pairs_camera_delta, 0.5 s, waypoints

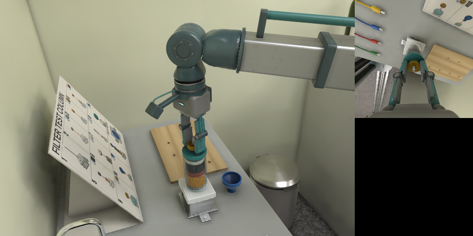R 37 55 694, 8 86 51, -63 -36 69, 30. Camera 600, -8 -86 -51

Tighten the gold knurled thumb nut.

position x=+0 y=+0 z=+0 rotation rx=+2.9 ry=+32.4 rz=+19.4 grip=+13
